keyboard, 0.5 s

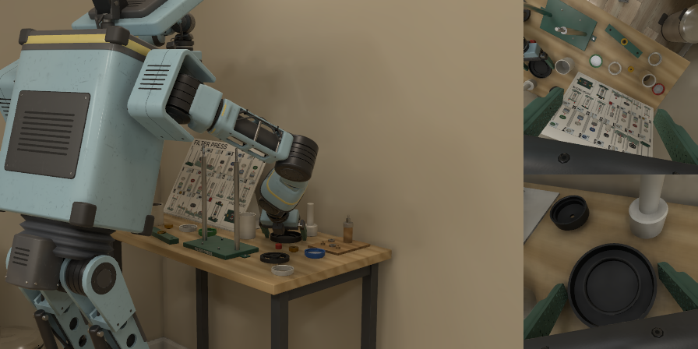R 75 554 2170, 19 70 69, 96 0 -27, 110. L -244 105 2236, 0 100 0, -84 0 54, 110. Base. Camera 570, 0 16 99, 100 0 0

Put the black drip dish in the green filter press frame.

R> x48
